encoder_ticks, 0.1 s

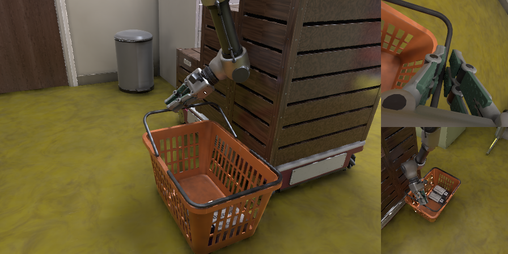R joints 89 113 91 21 -72 -24, 122 -482 334, -32 -68 -65, -90 1 43, 10. Camera 980 -853 742, -79 40 -47, 44 90 3
3057,3338,3085,2285,1232,1779,10

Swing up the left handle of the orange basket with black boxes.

2975,3296,3146,2360,1222,1803,8
